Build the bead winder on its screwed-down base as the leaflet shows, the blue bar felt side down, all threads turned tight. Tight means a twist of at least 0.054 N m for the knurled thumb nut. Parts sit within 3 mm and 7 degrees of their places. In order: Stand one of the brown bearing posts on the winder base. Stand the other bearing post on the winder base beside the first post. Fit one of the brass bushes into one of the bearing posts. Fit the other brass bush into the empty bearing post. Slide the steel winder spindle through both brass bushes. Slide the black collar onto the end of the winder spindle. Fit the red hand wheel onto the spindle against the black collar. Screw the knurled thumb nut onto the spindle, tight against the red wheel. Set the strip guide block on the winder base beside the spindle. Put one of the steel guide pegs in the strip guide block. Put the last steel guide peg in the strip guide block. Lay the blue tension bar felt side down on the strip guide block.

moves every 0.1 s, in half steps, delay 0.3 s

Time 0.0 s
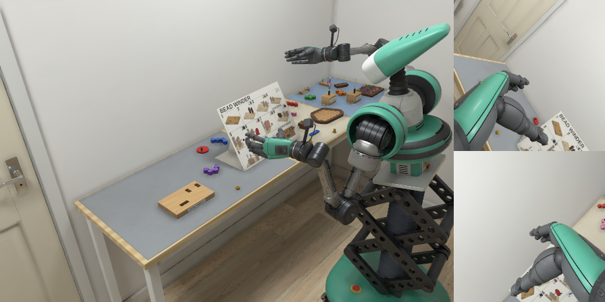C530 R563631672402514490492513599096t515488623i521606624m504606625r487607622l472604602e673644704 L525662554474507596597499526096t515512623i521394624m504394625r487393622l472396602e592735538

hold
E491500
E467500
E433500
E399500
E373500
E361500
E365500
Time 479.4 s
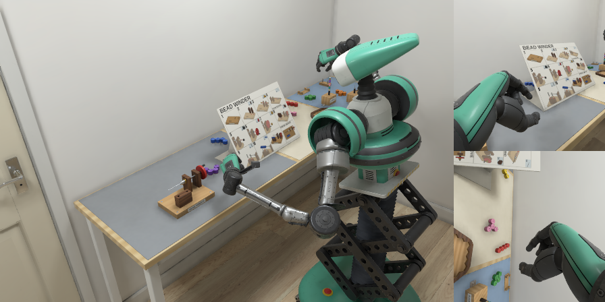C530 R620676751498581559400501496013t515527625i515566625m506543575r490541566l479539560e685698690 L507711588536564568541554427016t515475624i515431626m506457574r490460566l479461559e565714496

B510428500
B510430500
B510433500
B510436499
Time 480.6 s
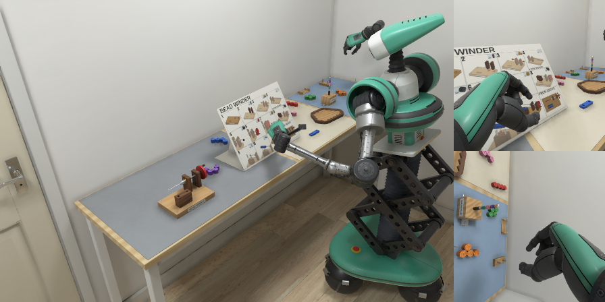C530 R671676815498581559400500497013t515527625i515566625m506543575r490541566l479539560e736698755 L557711652536564567541554426016t515475624i515431626m506457574r490460566l479461559e616714561

B504475500
B503480500
B502486500
B501491500
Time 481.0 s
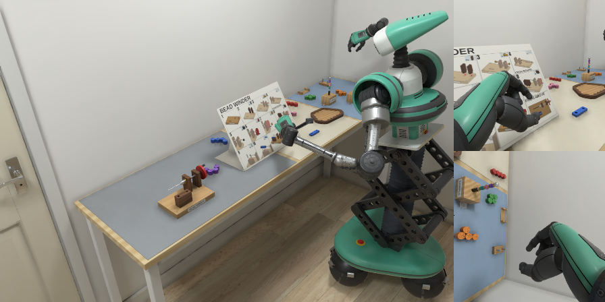C530 R679676826498581559400500496013t515527625i515566625m506543575r490541566l479539560e745698767 L566711663536564567541554426016t515475624i515431626m506457574r490460566l479461559e626714573

hold
hold
hold
hold
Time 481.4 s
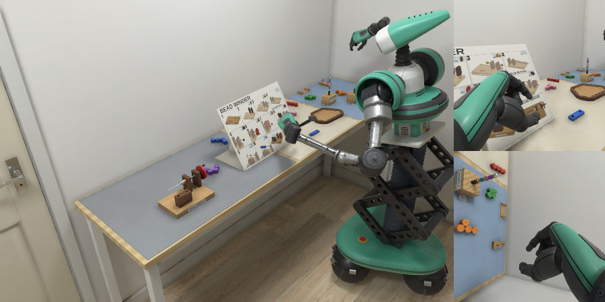C530 R683676830498581559400500496013t515527625i515566625m506543575r490541566l479539560e750698772 L569711668536564567541554426016t515475624i515431626m506457574r490460566l479461559e630714578

hold
R486522517
R469546533
R456564548
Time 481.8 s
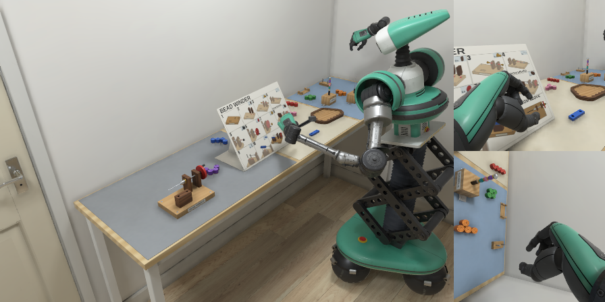C530 R682676830498581559400501496013t515527625i515566625m506543575r490541566l479539560e750698772 L569711667537564568541554427016t515475624i515431626m506457574r490460566l479461559e630714578

R451570552
R448576556
R448576556
R448576556
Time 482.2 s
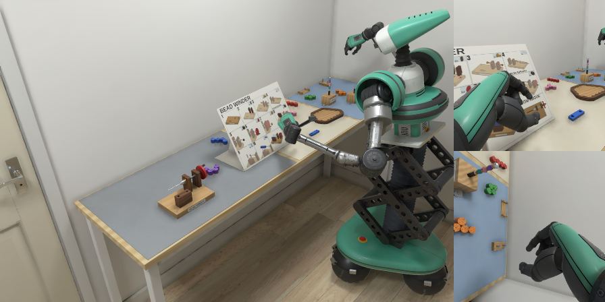C530 R676686837499581559400501496013t515527625i515566625m506543575r490541566l479539560e747701772 L569711667536564568541554427016t515475624i515431626m506457574r490460566l479461559e630714578

R448576556
R448574556
R449572553
R459558542
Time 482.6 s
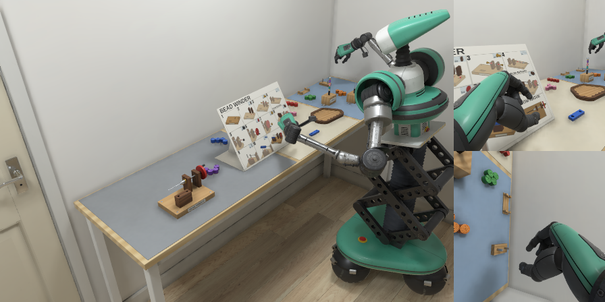C530 R665702849499581558400501496013t515527625i515566625m506543575r490541566l479539560e740704772 L569711667536564567541554427016t515475624i515431626m506457574r490460566l479461559e630714578

R472540530
R487518515
R495506504
hold
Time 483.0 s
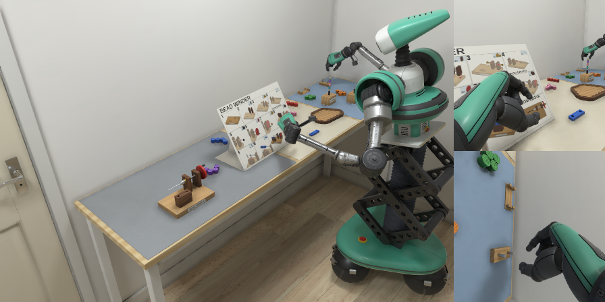C530 R656715859499581559400501496013t515527625i515566625m506543575r490541566l479539560e730705773 L569711667536564567541554426016t515475624i515431626m506457574r490460566l479461559e630714578

hold
hold
R500528509498500501500
R499556518
R499574522497500499500
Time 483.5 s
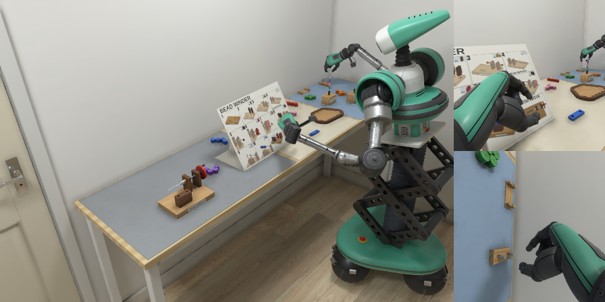C530 R655717860498581559400501496013t515527625i515566625m506543575r490541566l479539560e728705773 L569711667536564568541554427016t515475624i515431626m506457574r490460566l479461559e630714578

R497570523
R497556519
R499536512500500500500
R501516506
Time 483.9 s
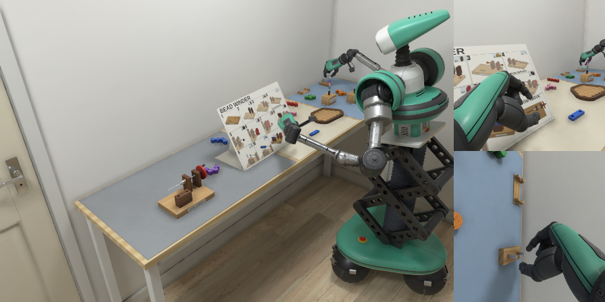C530 R655728863499582558400501496013t515527625i515566625m506543575r490541566l479539560e726706772 L569711667536564567541554427016t515475624i515431626m506457574r490460566l479461559e630714578

hold
hold
hold
hold
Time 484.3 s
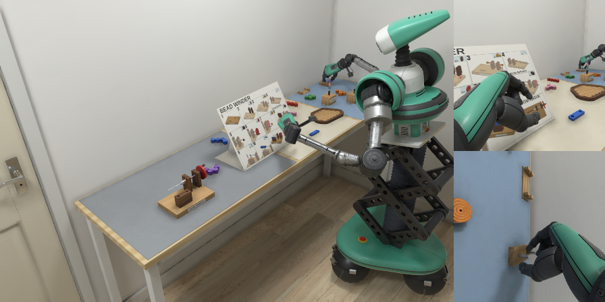C530 R654735866499582558400501496013t515527625i515566625m506543575r490541566l479539560e723706772 L569711667536564568541554427016t515475624i515431626m506457574r490460566l479461559e630714578

R501498497t500505500i500498500
Rt500507500i500496500
Ri500496500
Rt500506499i500496500
Rt500505499i500496500
Rt500505500i500496500
Ri501495500
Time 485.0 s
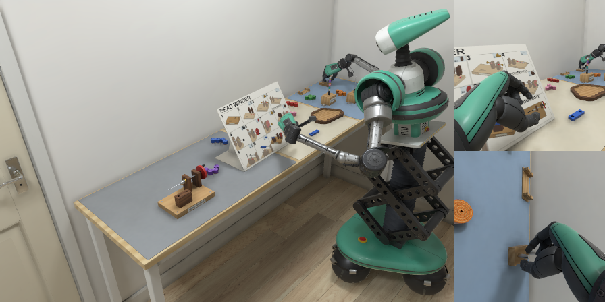C530 R654735865499582558400501496005t515533625i516563625m506543575r490541566l479539560e724706772 L569711667536564568541554427016t515475624i515431626m506457574r490460566l479461559e630714578

Rt500503500i501495500
Rt500501500i500498500
Rt500505498i500496498m500500499r500500499l500500499
Rt501508497i501494497m500500497r500500497l500500497
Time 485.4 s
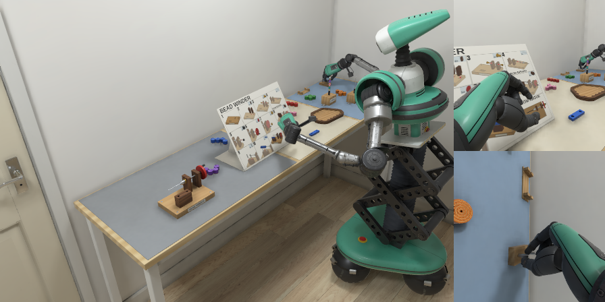C530 R654735865499582558400501496000t515538625i516558626m506543575r490541566l479539560e724706772 L569711667536564568541554427016t515475624i515431626m506457574r490460566l479461559e630714578

Rl501500497
Ri501493498m500500497r500500497
Rt500507498m500500497r500500497l501501498
Rm500500497l500500498
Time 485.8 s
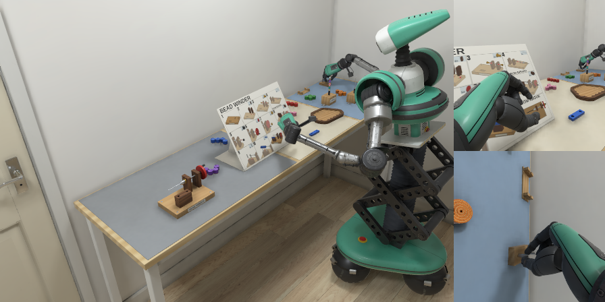C530 R654735865499582558400501496000t515539624i516558625m506543573r490541564l478539558e724706772 L569711667536564567541554427016t515475624i515431626m506457574r490460566l479461559e630714578

R500498500m500500497r500500497l500500498
R500492500m500500497r500500497l500500498
R500484500
R500478500t501507498m500500497r500501498l500501498
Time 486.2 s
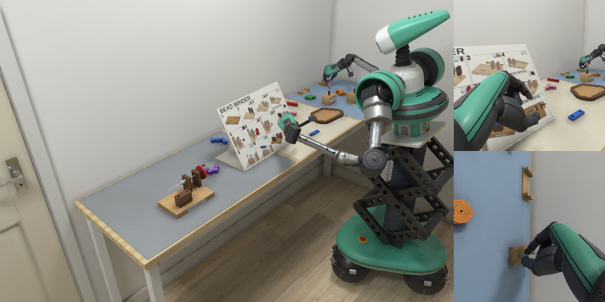C530 R654735865499582558400501496000t515539624i516557625m506544569r490540561l479540555e724706772 L569711667536564568541554427016t515475624i515431626m506457574r490460566l479461559e630714578

R500476500
R500470500
R502466499m500501499r499501499l500501499
R500474500
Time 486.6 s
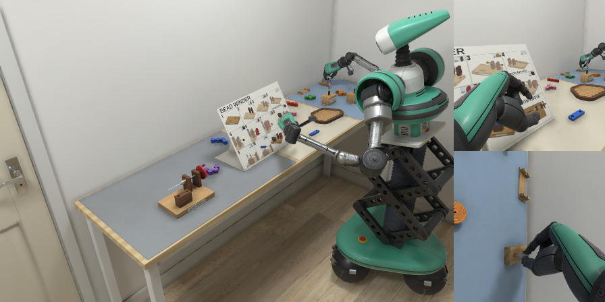C530 R654732865499582558400501496000t515539624i516557625m507544566r490541559l479540553e724706772 L569711667536564568541554427016t515475624i515431626m506457574r490460566l479461559e630714578

hold
hold
hold
hold
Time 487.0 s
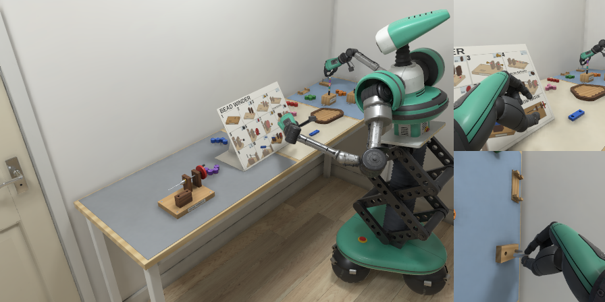C530 R655726865499582558400501496000t515539624i516557625m507545565r490542558l478541552e724704773 L569711667536564568541554427016t515475624i515431626m506457574r490460566l479461559e630714578

R497470499503500503500
R492442501508502508500
R483422505515508515500
R475424507520512522500
R471424508526512525500
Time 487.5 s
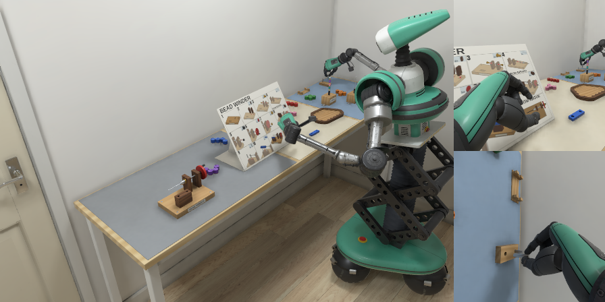C530 R654725865498581558400500496000t515539624i516557625m507545565r490542557l478542552e724704773 L569711667536564567541554426016t515475624i515431626m506457574r490460566l479461559e630714578

R471426508526512525500
R470424507526512525500
R469424505526512525500e480516489
R467424499527510527500
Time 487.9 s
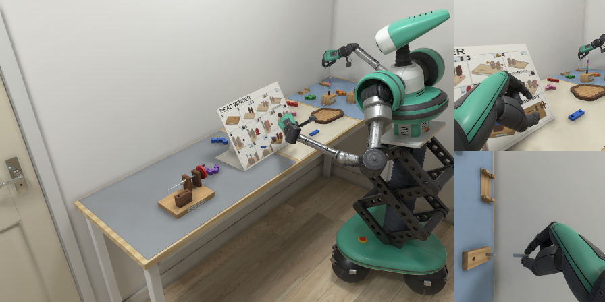C530 R649709867492572569401487502000t515539624i516557625m507545565r490542557l478542552e724704773 L569711667536564568541554427016t515475624i515431626m506457574r490460566l479461559e630714578

R464424492527506527500
R462422484527502527500
R460422474527498527500
R457424462527492527500
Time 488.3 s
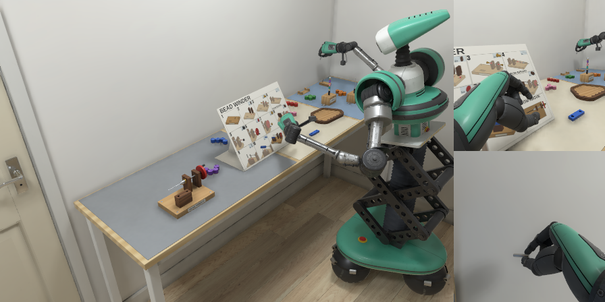C530 R642693869486556582405468506000t515539624i516557625m507545565r490542557l478542552e721707771 L569711667536564567541554427016t515475624i515431626m506457574r490460566l479461559e630714578

R458426453526488525500
R458430444524482524500
R457434436523478523500
R457440432522476521500
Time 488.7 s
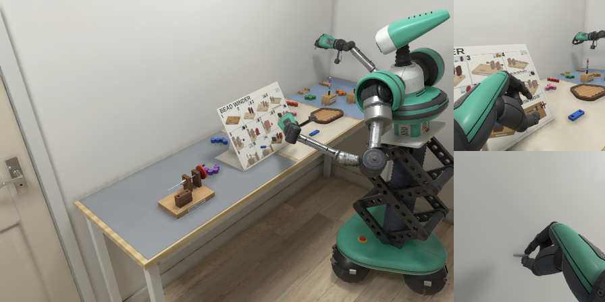C530 R633676864476536590413450497000t515539624i516557625m507545565r490542557l478542552e717710769 L569711667536564567541554426016t515475624i515431626m506457574r490460566l479461559e630714578

R457444427521474519500
R458446420521470517500e536474521
R459450416520468515500
R460458413519466513500
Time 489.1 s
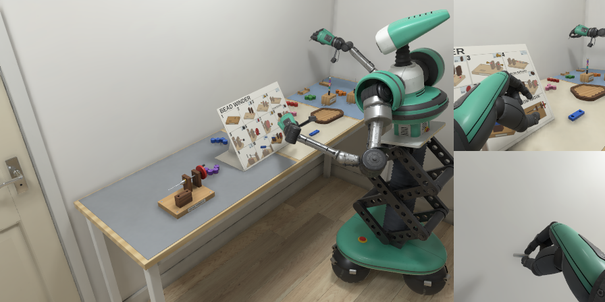C530 R623662851459515590424439476000t515539624i516557625m507545565r490542557l478542552e718710769 L569711667537564567541554427016t515475624i515431626m506457574r490460566l479461559e630714578

R461466412517466510500
R470480413515466504500
R475486408514464502500
R477494403514462498500
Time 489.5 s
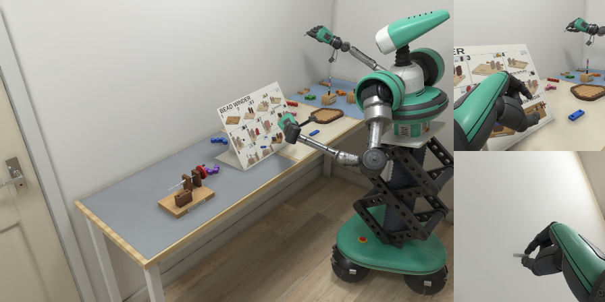C530 R613650834439497580440437452000t515539624i516557625m507545565r490542557l478542552e726702775 L569711667537564568541554427016t515475624i515431626m506457574r490460566l479461559e630714578

R479502402515462494500
R482508403513462490500
R484514404512462488500
R488520403511464486500
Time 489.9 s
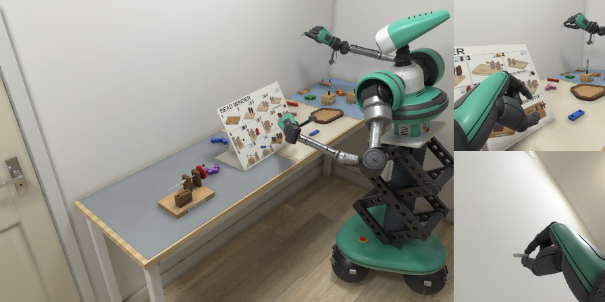C530 R608647815423488563455441433000t515539624i516557625m507545565r490542557l478542552e736682781 L569711667536564568541554427016t515475624i515431626m506457574r490460566l479461559e630714578

R491526406512466484500
R493528409512466482500
R496530412513466479500
R498534416512468477500
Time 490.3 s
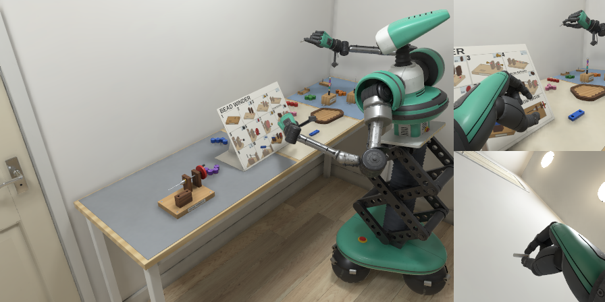C530 R604650795409489540470450419000t515539624i516557625m507545565r490542557l478542552e737673782 L569711667537564568541554427016t515475624i515431626m506457574r490460566l479461559e630714578

R502538420511470475500
R506542425513472475500
R509544431514476472500e489452496
R513546435513478470500
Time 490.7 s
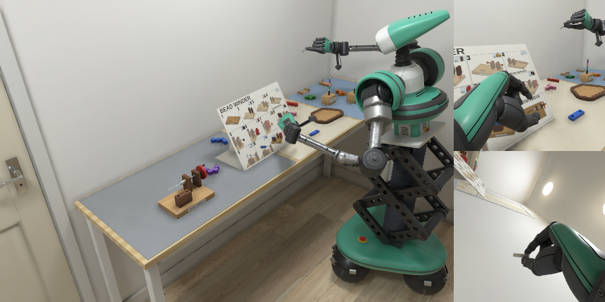C530 R602656776402500518484461410000t515539624i516557625m507545565r490542557l478542552e736665782 L569711667537564568541554427016t515475624i515431626m506457574r490460566l479461559e630714578

R515548441512480468500
R521554447513482466500
R523556453513486466500
R526556460515488465500
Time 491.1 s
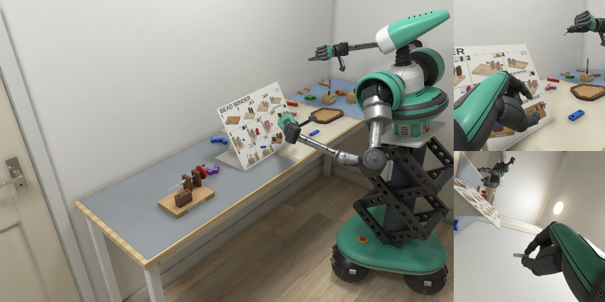C530 R604666761402518501493471405000t515539624i516557625m507545565r490542557l478542552e735656781 L569711667536564568541554427016t515475624i515431626m506457574r490460566l479461559e630714578

R528558464515490465500
R529558467514490463500e484446483
R528560470514492463500
R529558472515492465500
